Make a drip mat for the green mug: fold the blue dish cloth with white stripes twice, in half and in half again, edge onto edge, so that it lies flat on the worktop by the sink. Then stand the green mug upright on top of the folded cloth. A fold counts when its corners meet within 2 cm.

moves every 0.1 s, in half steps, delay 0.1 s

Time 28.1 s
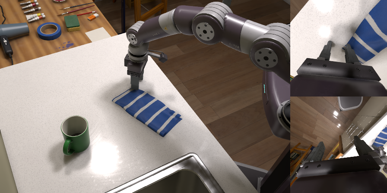C549 R582647495500600500471500404094e634555466 L503713449500600500471500404044e551618416

L508456488500498500500
L517458474500494500505
L530460454500476500500
L542462433500456500506
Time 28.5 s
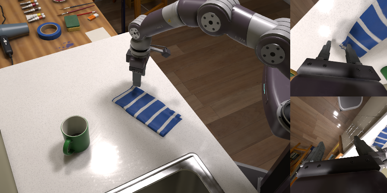C549 R582647495500600500471500404094e634555466 L506704444500600500479500402049e554606412

L550468419500442500500
L553474415500432498504
L553480413498426498500
L555484412498424498500
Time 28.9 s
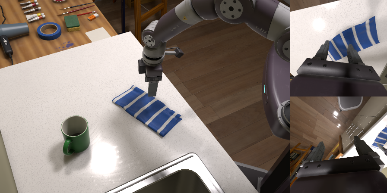C549 R582647495500600500471500404094e634555466 L517698426499600500527501404058e560591402

L555490412500428498500
L553494415500434498500
L545498428498448498500
L535502447498464498500
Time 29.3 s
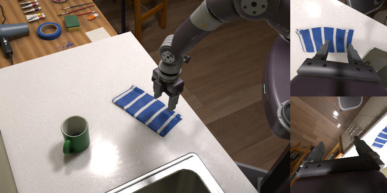C549 R582647495500600500471500404094e634555466 L529697407500600501571501429058e565583393

L522504465498478498500
L511504482498490500500
L505504493
L504500497500498500500
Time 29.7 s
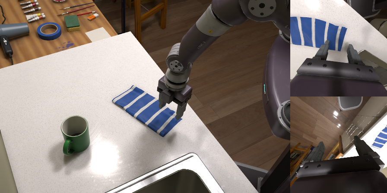C549 R582647495500600500471500404094e634555466 L531698404500600500576500435058e566582390

hold
hold
L498532502500502500472
L495562507
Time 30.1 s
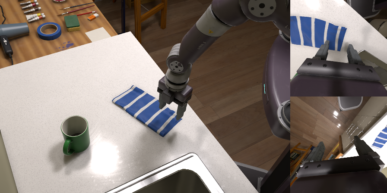C549 R582647495500600500471500404094e634555466 L530703404500600500576500435035e564584391

L495566507
L497554505
L500538500
L502524500
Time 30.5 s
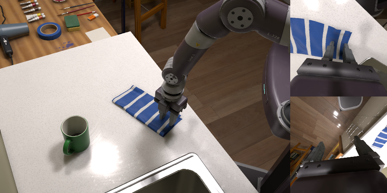C549 R582647495500600500471500404094e634555466 L529713405500600500576500435030e558593394

L502510500
L502506500500502500493
L498506500
L496506503500500500492
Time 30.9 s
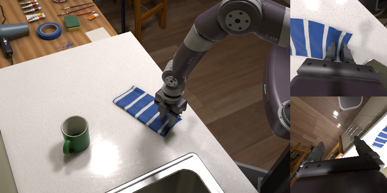C549 R582647495500600500471500404094e634555466 L529714405500600500575499434023e557594394

L495506505
L495506505500500500493
L495506505
L495506505502500502495
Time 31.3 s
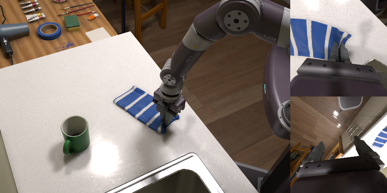C549 R582647495500600500471500404094e634555466 L528714406500600499575499434009e557594395

L495506505
L495506505
L496506503500500500500
hold
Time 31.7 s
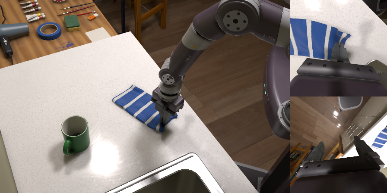C549 R582647495500600500471500404094e634555466 L527714407500600500575500434004e557595395

hold
hold
L498486502
L495466505
L484452513
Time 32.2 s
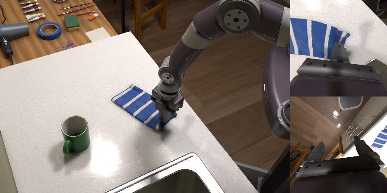C549 R582647495500600500471500404094e634555466 L526711408500600500575500434004e558592395

L474446523
L465454531
L455462539
L447478545
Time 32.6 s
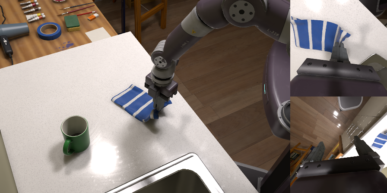C549 R582647495500600500471500404094e634555466 L517700416500600500575500434004e559590397

L446490547
L451506542
L458516536
L467522529
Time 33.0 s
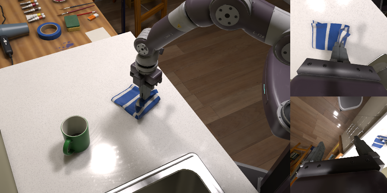C549 R582647495500600500471500404094e634555466 L507702424501600499575499434004e554598401

L477524519
L488518510
L495510505
hold
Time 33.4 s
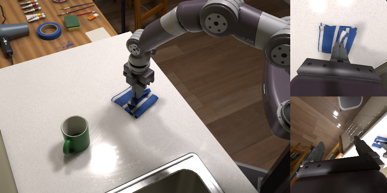C549 R582647495500600500471500404094e634555466 L504706427500600500575500434004e551603403

L500500500
hold
hold
L486506513
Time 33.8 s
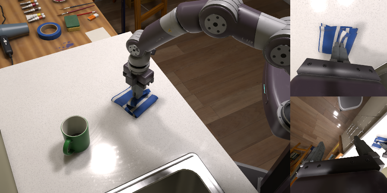C549 R582647495500600500471500404094e634555466 L503706428500600500575500434004e551603404

L472516526
L474522523
L483522517500500502524
L491512508
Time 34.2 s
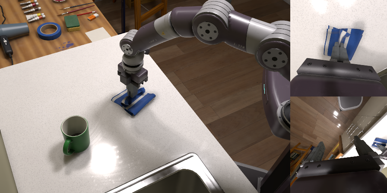C549 R582647495500600500471500404094e634555466 L498711433500600499575500434026e548612406

hold
hold
L502496500
L498484502
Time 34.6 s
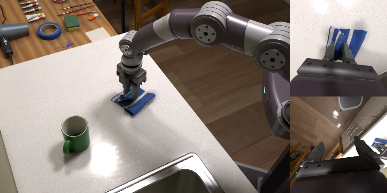C549 R582647495500600500471500404094e634555466 L498711433500600500575500434028e548613407

L496472503
L508464490502500500500
L524466475502500502488
L539488460503500504500
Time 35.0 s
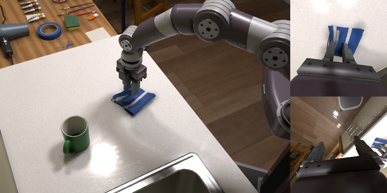C549 R582647495500600500471500404094e634555466 L499704431499600501576501434026e550606405

L544514453505500505486
L532532465
L515538481502500502500
L505532493
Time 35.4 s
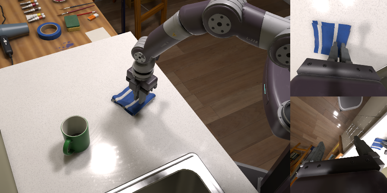C549 R582647495500600500471500404094e634555466 L506711423496600504575505435012e551603401

L502524500500500500510
L500510502498500498500
L497502505498500498515
L493502507497500496500
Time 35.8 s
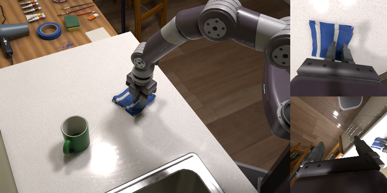C549 R582647495500600500471500404094e634555466 L505713424497600503575504435037e550605402

L490502510497500496515
L486500511
L488500510498502500515
L490500510
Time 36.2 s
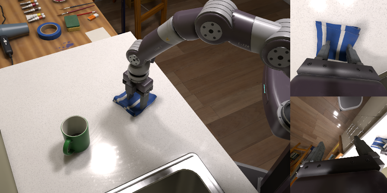C549 R582647495500600500471500404094e634555466 L502713427499600500575501434067e549609404

L490500510500500500513
L488500510
L490502510500500500508
L491502508
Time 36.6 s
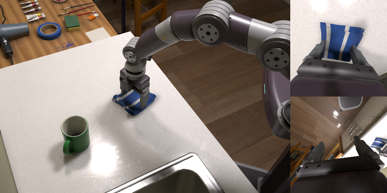C549 R582647495500600500471500404094e634555466 L499713429499600500575501434087e548611405

L495500505
L496502503
hold
hold
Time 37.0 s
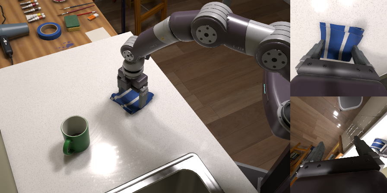C549 R582647495500600500471500404094e634555466 L498713430499600500575501434087e548612405

hold
L502466500
L498430500500500498497
L494410501
L492410501
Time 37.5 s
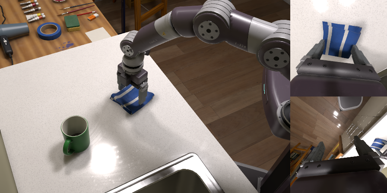C549 R582647495500600500471500404094e634555466 L498701430499600500575501434084e550605404

L492432501
L494462501
L496484501
hold
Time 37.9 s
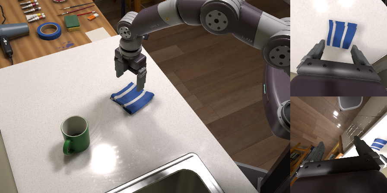C549 R582647495500600500471500404094e634555466 L496692431500600500575501434084e551601403

hold
hold
Re500500500 L493476487498500500503e493480497
L484458470496502503504e493466487
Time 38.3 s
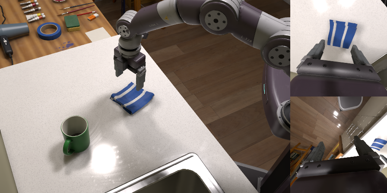C549 R582647495500600500471500404094e634555466 L496691430500600500575500434084e550599403

Re494498503 L464456442492508510500e496472476
L440458418485514517500
L426466402480516522500
L421476397478518525504
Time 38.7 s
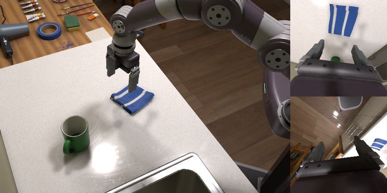C549 R582647495500600500471500404094e634554466 L484681414488599491569501428088e549594397

L419486393477520527500
L424494398477520527500
L437500416482516522500
L451506436487510515500
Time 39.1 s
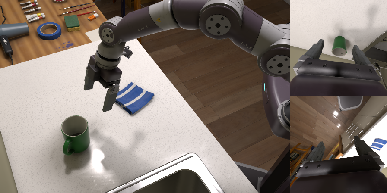C549 R582647495500600500471500404094e634554466 L469680395471594480559501419092e546596390

L468508459492506510500
L484508481
L495504495498502502500
hold
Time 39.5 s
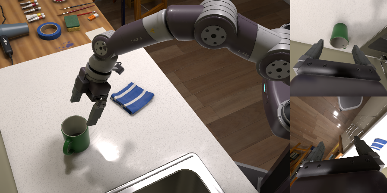C549 R582647495500600500471500404094e634554466 L462682387466591477556500417092e544599388

hold
hold
hold
hold
L496512491
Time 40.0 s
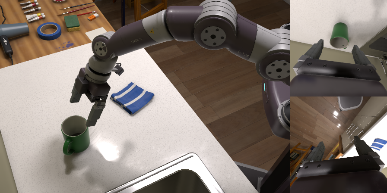C549 R582647495500600500471500404094e634554466 L462682387465591477556500417092e544599388

L491528483
L484540483
L483546483
L483550483
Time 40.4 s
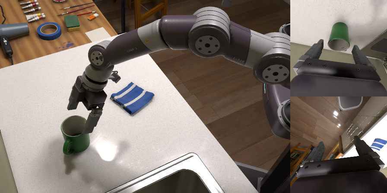C549 R582647495500600500471500404094e634554466 L459690384466591477556500417092e540607386

L481548485
L483544487
L488538490
L490528492
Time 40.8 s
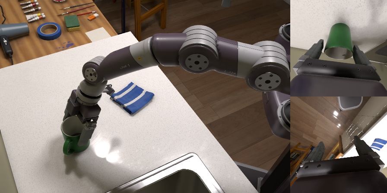C549 R582647495500600500471500404094e634554466 L455701381466591476556500417092e537617385

L493518495
hold
L502500500
hold
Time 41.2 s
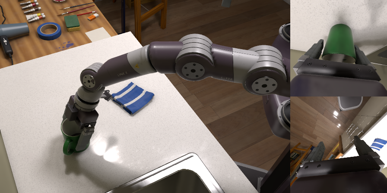C549 R582647495500600500471500404094e634554466 L454703380465591477556500417092e536621384

L502498500500500500494
hold
L502498500500500500494
hold
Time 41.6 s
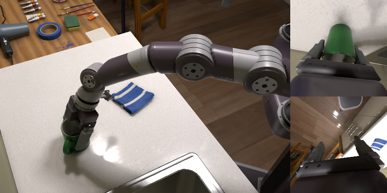C549 R582647495500600500471500404094e634554466 L454703380465591477556500417083e536621384

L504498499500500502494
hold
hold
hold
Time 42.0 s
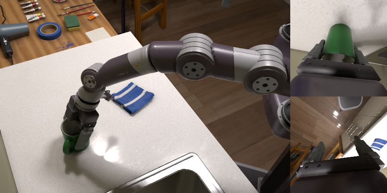C549 R582647495500600500471500404094e634554466 L454703380465591477556500417083e536620384

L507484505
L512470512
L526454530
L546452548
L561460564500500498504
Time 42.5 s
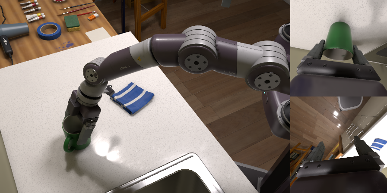C549 R582647495500600500471500404094e634554466 L458697385464590477555501417084e540609388

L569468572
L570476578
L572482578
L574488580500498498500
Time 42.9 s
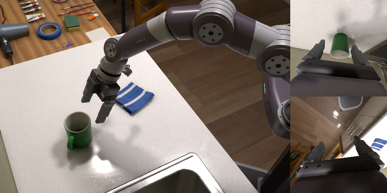C549 R582647495500600500471500404094e634554466 L472691401464590477555500417084e548598397

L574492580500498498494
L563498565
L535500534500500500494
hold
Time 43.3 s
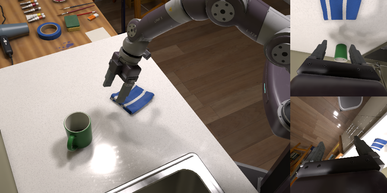C549 R582647495500600500471500404094e634554466 L485689416464590476556500417067e554594404

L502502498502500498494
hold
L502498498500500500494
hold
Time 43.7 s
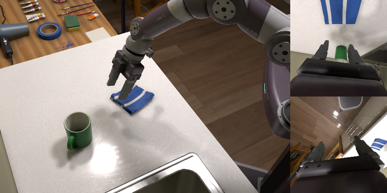C549 R582647495500600500471500404094e634554466 L485689416465591476556500417055e554594404

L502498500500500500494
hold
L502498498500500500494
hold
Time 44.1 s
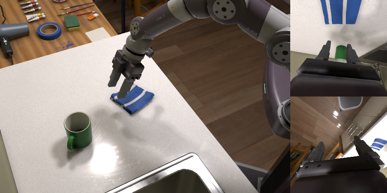C549 R582647495500600500471500404094e634554466 L485689417465591476556500417043e554594404

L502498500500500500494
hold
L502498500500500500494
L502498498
